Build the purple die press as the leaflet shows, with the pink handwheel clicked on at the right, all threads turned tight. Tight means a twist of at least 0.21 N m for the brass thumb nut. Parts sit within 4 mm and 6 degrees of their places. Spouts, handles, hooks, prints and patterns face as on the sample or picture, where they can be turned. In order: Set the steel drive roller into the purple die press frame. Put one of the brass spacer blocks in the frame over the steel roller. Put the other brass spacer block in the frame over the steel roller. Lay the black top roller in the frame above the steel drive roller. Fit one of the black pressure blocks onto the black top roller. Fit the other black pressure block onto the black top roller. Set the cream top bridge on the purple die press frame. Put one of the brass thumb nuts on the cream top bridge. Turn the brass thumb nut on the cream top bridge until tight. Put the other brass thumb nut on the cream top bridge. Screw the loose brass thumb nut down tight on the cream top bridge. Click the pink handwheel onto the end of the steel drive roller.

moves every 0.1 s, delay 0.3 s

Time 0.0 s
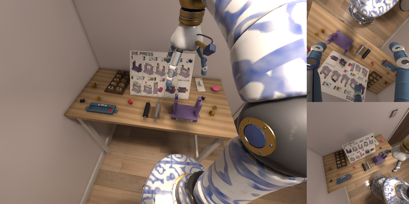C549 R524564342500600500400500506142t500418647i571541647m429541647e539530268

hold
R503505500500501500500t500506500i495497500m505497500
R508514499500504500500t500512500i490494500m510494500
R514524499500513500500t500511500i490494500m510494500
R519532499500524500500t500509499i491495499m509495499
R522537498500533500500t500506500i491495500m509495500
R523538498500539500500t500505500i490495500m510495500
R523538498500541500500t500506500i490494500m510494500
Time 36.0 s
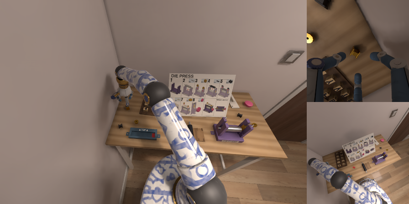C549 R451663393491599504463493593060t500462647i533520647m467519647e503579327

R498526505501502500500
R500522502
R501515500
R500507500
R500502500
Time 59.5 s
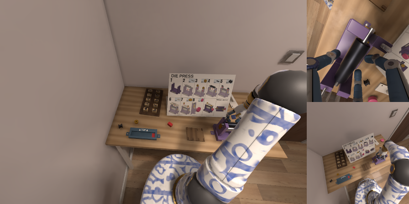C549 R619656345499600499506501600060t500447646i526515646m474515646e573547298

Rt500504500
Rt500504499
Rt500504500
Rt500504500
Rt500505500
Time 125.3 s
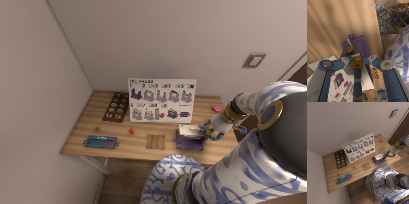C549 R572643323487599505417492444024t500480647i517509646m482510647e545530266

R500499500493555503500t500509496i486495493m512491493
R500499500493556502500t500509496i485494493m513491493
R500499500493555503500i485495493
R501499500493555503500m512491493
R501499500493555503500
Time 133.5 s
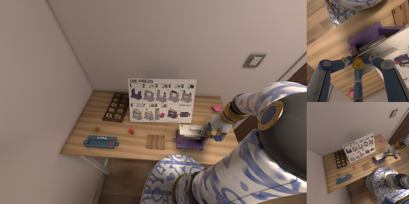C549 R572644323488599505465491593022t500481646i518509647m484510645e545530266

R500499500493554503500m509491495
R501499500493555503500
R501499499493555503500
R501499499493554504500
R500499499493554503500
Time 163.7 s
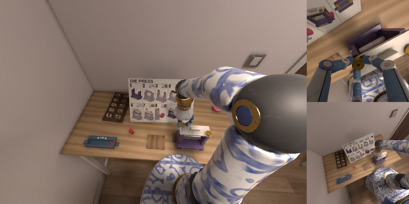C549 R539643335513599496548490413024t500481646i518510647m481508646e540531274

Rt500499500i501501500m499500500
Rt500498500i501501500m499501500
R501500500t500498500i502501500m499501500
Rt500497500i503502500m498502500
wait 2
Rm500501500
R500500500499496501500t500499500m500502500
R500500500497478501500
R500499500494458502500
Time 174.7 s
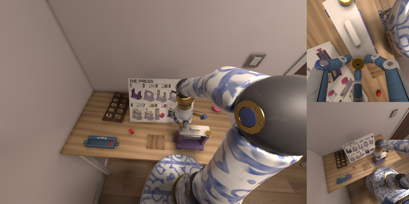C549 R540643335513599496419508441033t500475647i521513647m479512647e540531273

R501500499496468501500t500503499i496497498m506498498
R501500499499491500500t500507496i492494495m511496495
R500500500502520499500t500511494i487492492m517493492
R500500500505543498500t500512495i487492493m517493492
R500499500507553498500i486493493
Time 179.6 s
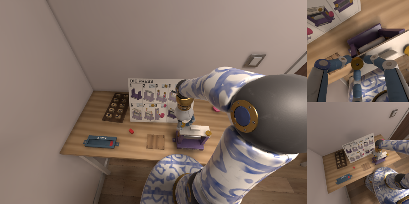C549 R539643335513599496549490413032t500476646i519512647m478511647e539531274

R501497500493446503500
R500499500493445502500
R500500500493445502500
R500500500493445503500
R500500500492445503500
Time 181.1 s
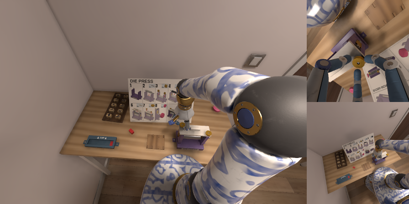C549 R539642335513599496467508594034t500475647i521513647m478512647e539531273

R500499500493445503500
R501500500493445502500
R500500500493445502500
R500500500492445502500
R500500500493446502500t500503500i498498500m503499500
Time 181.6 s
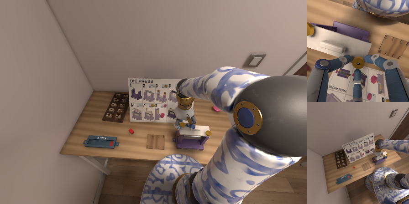C549 R539642335512599496403513519034t500475647i521513647m478512647e540531273

R500502500493445503500t500505500i496497500m505498500
R500503500493445503500t500505500i496497500m505498500
R500502500493445503500t500505500i495497500m501500500
R500501500493450502500t500505500i499500500
R500500499496468501500t500504498i495497497m507497497
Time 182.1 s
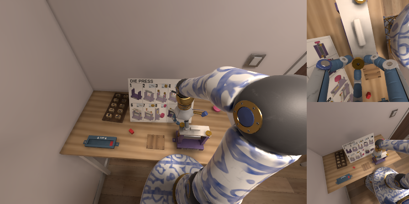C549 R539643335513599495432506427029t500478647i520511647m480511647e540531274

R500500499499491500500t500507496i491494495m513493494
R500500499503520499500t500511494i487492493m517491492
R500500500505543498500m515492493
R500499500507553498500i487495494m514491493
R500499500507555498500i487496494
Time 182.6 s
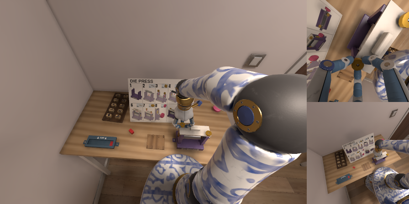C549 R540643335513599496493496400023t500481647i516509646m481510647e540531274

R500499500507555497500m513490493
R500499500507555497500
R500499500508555497500
R500499500508555497500i486497494m512489493
R501499501507554497500
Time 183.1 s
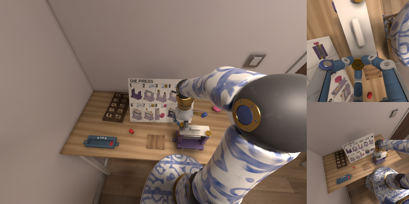C549 R539644335513599495417508444022t500481646i517508646m483511646e540531274

R501499501507555498500
R501499501507555497500
R501499501507554497500
R501499501507554497500i487498495m512488492
R502499501508555497500
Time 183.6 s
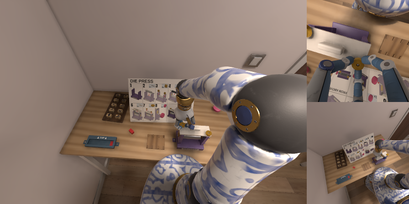C549 R539644335512599495410513542022t500481646i516508645m483511646e540531274

R502499501508554497500
R502499501507554497500
R502499501507555497500
R502500500507555497500
R503500500507555497500
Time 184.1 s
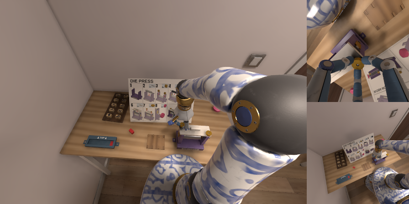C549 R539643335512599496488506599022t500481646i516508645m482509647e540531274

R503499500507555497500
R502499499507555497500
R502500499507554497500
R502500499507554497500
R502500499507555497500
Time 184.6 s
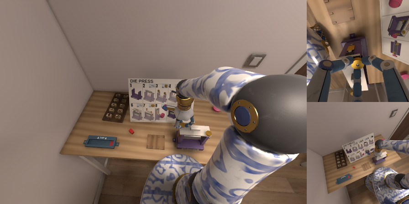C549 R539643335512599496578493562022t500481646i516508645m482509647e539531274

R502500499507555497500
R502500499506555497500
R502500499506555497500
R501500499506551497500i486500495m513488492
R501499499504533498500
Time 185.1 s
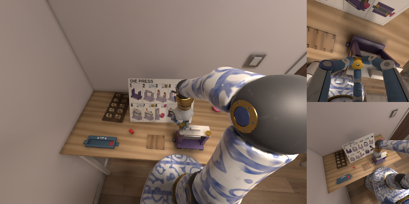C549 R539643335513599496593487466022t500482646i516508646m482510646e539531274

Ri484503495m510485493
R501500499500503499500
Ri483505495m509483493
hold
Rt500507497i489500496m509491495
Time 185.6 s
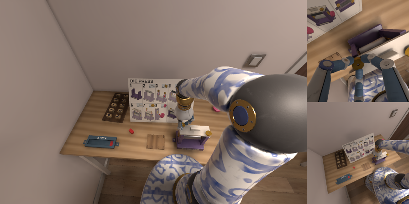C549 R539643335513599495550490414022t500482646i518505646m485513646e539531274

Rt500503499i496501499m502496499
Rt500499500i501500500m499500500
Rt500499500i501501500m498500500
R501500499500500500500t500498500i501502500m498500500
Rt500498500i502503500m498501500
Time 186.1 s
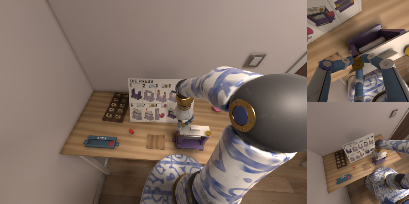C549 R539643335513599495549489414023t500482646i519505646m485513646e539531274

Rt500497500i502503500m497501500
Rm498501500
hold
Ri501503500m499499500
R500499500500497500500t500499500i500503500m498499500
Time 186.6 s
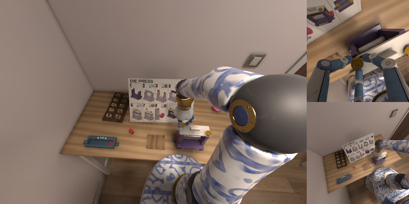C549 R539643335513599495549489413030t500477646i521507647m481514646e539531274

R500499500499483502500i500503500m498499500
R501500500497467504500m499499500
R501500500497459505500
R500499500497457505500i499501500
R500499499497457504500
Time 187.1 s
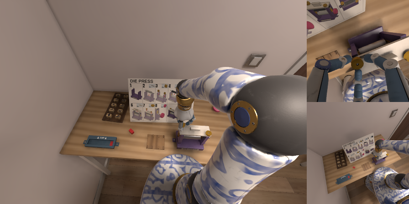C549 R540643335512599496563489423034t500475646i522511647m479513646e539531273

R501500499498458504500
R501500500499458504500
R500499500499461504500
R500499500499475502500
R500500500500491501500
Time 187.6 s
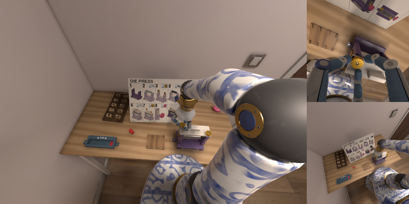C549 R540643335507600498598493484033t500475646i522512647m479513646e540531271

hold
R501500500500500500500t500502500i498499500m502498500
Rt500504500i496497500m504497500
Rt500504500i496497500
Rt500499500i495497500m504498500
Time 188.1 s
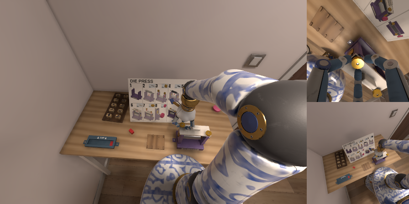C549 R540643335503600500598497521033t500475646i521512647m479513646e540531270

Rt500499500i495498500m504498500
Ri499500500m504497500
Rt500506498i493496496m507496497
Rt500516493i481489488m518490489
Rt500519491i476487485m522488485
Ri477488486
R500499500500501500500t500517492
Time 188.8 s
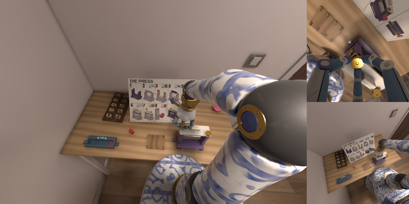C549 R540643335504600500598497522025t500477647i517509647m484509647e540531271

R500499500500504500500m521489487
R500499500500508500500
R500499500500510500500
R500499500500510500500i476489486m520488487
R500499500501510500500i476490486m519487487
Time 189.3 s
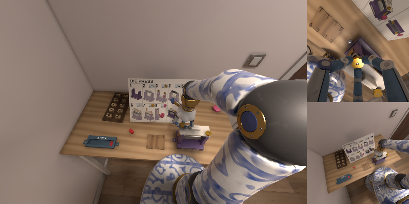C549 R540643335504600499598497518022t500479646i517508646m485509646e540531271

R500499500501510500500i475491486m519486487
R500499500500510500500t500519491i472490484m522484485
R500499500500510500500t500521489i469489480m524482481
R500499500500510500500t500523488i466488478m526479479
R500499500500510500500i466490478
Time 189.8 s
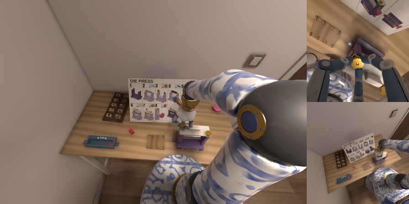C549 R540643335503600500600497499021t500480646i517506646m486511646e540531271

R500499500500510499500
R500499499501510499500i465492478m525477478
R500499499501510500500
R500499499500511500500i464494477m524475478
R501499499500511500500i464495478m523473478
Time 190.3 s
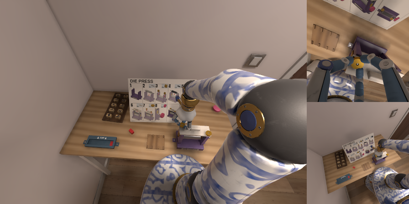C549 R540643335504600499598496482020t500481645i517504646m487513646e540531271

R501499499500510500500
R501499499500510500500i463497478m522472478
R500499499500511500500
R500499499501511500500t501521488i462498478m521471479
R500499499501510499500
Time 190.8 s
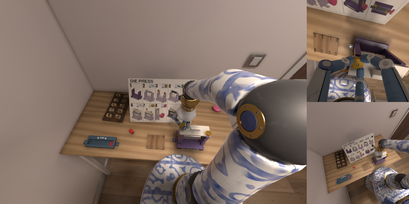C549 R540643335503600499593497464020t500481645i518504646m488513646e540531271

R500499499500507499500t501521488i462500477m520470478
hold
Rt501522488i464497478m521468477
Rt501523487i473487481m520470478
R500498502t501518491i497491497m520480484
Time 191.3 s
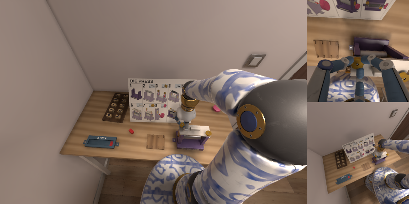C549 R540643335504600499587496451020t500480646i511513645m488513645e540531271

R500494502t500506497i501499500m508495496
R503489501t500497501i506508505m501510503
R504492501t500492503i506508504m499511503
R501497501t500491503i510506504m495508502
Rt500490501i520503506m491510501
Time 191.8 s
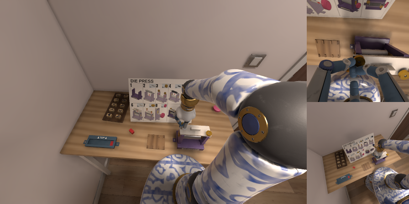C549 R539642334504600499587496451010t500486643i493509636m485498643e540531270

Ri521502506m492508501
Rt500496500i518500505m494505501
Ri511499503m496502501
Ri507498501
Ri504499501
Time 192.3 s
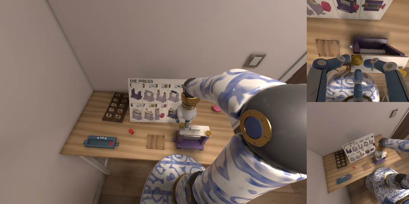C549 R540640335504600499587496451035t500471646i515516644m478513646e540530269

R500500500t500501500i499498500m502498499
R500502501499500498500t500506498i492494497m509494496
R500506501t500501500i498499500m503498499
R499509501499500499500t500506498i493495497m508495497
R500508500t500498501i504502502m495503502
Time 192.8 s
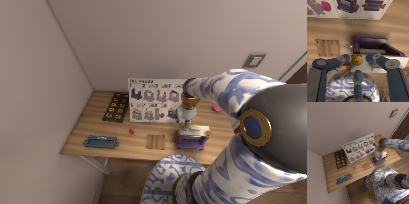C549 R540640335504600499587496451038t500472646i523514646m477513646e540530269

R500504500
Rm494504503
Rm497502501
Ri501501500m499500500
Ri498499499m502499499
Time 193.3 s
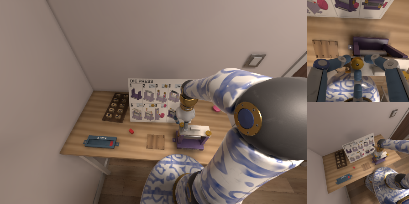C549 R540644335506600498587494451036t500473646i522512646m478513646e540531272

Rt500506498i491495496m509494496
Rt500501500i499499500m502499500
Rt500504499i495497498m506497498
R500500500500489500500t500511496i487492494m514492494
R500500500499470502500t500517493i480489489m520488489
R500499500498456503500t500496502i506504503m495503502
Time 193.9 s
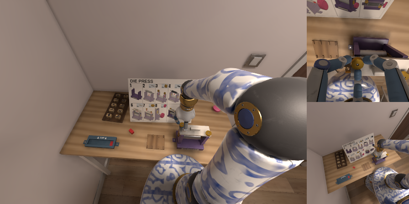C549 R540644335506600498587494451030t500476646i519511645m480511645e540531272

R500499500498451503500t500494503i509503504m494505503
R500499500499461502500t500493503i511502504m495508503
R501500500500480501500t500497501i505501501m498503501
R500500500t500500499i500500499
Rt500501499i498499499m501499499
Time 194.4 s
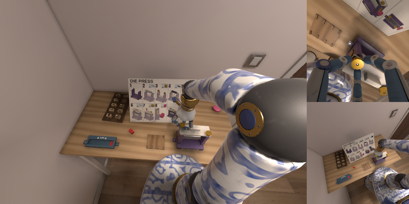C549 R540644335503600499599497512033t500475647i521513647m478512647e540531272

Rt500506500i494497500m505496500
Rt500505500i495497500m505497500
Rt500505500i495497500m505497500
Rt500501500i495497500m505497500
Ri495497500m501499500
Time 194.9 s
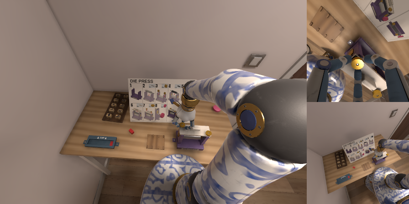C549 R540644335503600499598497522030t500477647i520512647m480512647e540531271

Rt500505498i494496497m507496497
Rt500516493i483490489m519489489
Rt500520490i478487484m525486484
R500499500500502500500i478487486m523487485
R500499500500506500500t500518491
R500499500500509500500
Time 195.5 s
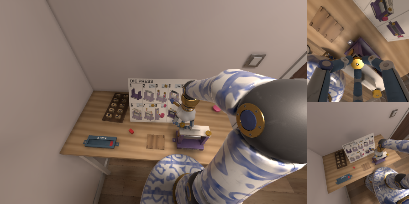C549 R540644335503600499598497521024t500479647i516509647m482510647e540531271

R500499500500510500500t500519491i477487485m523486485
R500499501500510500500t500521489i473486482m525484483
R500499501501510500500t500524487i470485479m528482480
R500499501501510500500t500525486i468485477m528481479
R501499501500510500500
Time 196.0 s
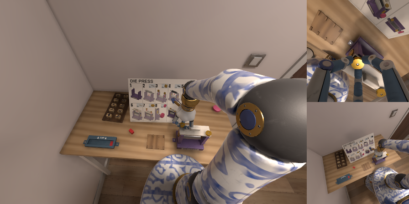C549 R540644335503600499599497511022t500480646i517508646m484510646e540531271

R501499501500510500500i467487477m526480479
R501499501501511499500
R501499501501511499500m526478479
R500499500500510500500
R500499500500510500500t500519490i473494485m520479485
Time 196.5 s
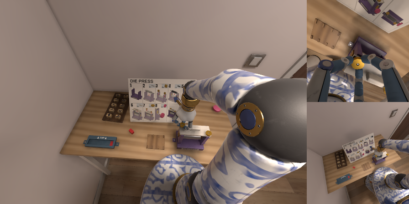C549 R540644335502600499600497493021t500481646i517506646m486512646e540531271

R500499500500510500500t500519490i472495484m520478484
R500499500500508500500t500522488i469494481m522475481
Rt500524487i466493479m524473478
Ri466494479
Ri466495479m524472478
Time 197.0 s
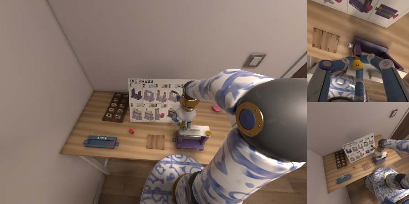C549 R539644335503600499597497475020t500481646i517504646m486513646e540531272

Rm523471478
R500498499501502500500
R500498499501505500500t501523487i465497479m523470477
R500499499500507500500
R500499499500508500500
R500498499500508499500t501523487i465499479m522469477
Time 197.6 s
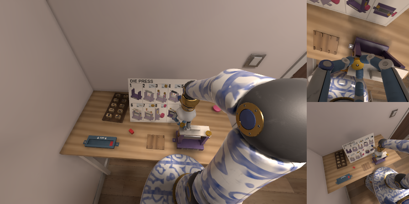C549 R539644335503600499595497470020t500482646i516504645m486513646e540531271

R500498499500508499500
R500499499501507500500t501523487i464500480m521467477
hold
R500498499500502500500t501523487i464502479m521466476
hold
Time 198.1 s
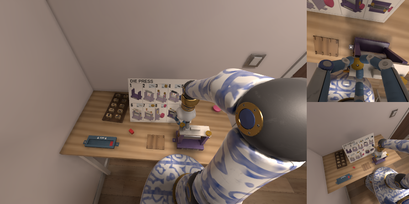C549 R540644335503600499591497459020t500482645i516504645m486513646e540531271

hold
Rt501512494i480498490m515482489
Rt500499500i500499500m501500500
Ri501501500m499500500
Rt500499500i500502500m498500500
Rt500499500i500503500m497500500
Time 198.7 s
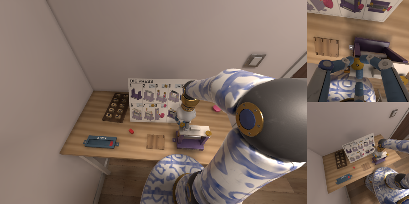C549 R540644335503600499591497458020t500482645i516504646m486513646e540531271

Rt500498500i500503500m497500500
Rt500492500i506508500m493501500
Rt500493500i507509500m493500500
Rt500496500i505508500
Ri501504500
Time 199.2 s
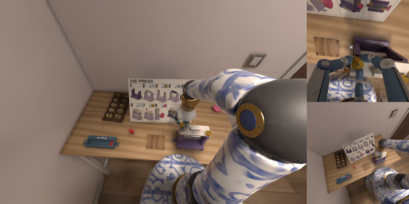C549 R540643335503600499590497457028t500478646i520505646m483515647e540531271

Ri499501500m499499500
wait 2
R500490500t500494500i505503500m494503500
R502481501t500488500i510506500m489506500
R513480508t500486500i513507500m487507500
R525484518500499500500i509505500
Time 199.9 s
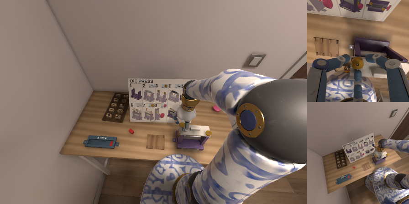C549 R540643335503600499590497457040t500472646i524514646m476514647e540531271

R535492526499498499500i505503500
R541500529499497498500
R543505531500496498500
R544508531500495497500
R543510530500495497500
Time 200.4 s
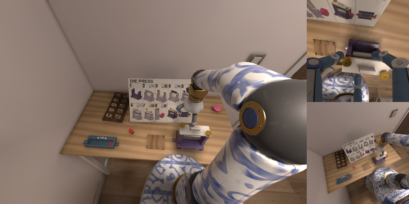C549 R549635342503600499591497458069t500457646i537521646m463521647e541531273

R543512531500495497500e518514534
R544513531500495497500
R543513530500495497500
R542514530500495497500
R541516530500495497500
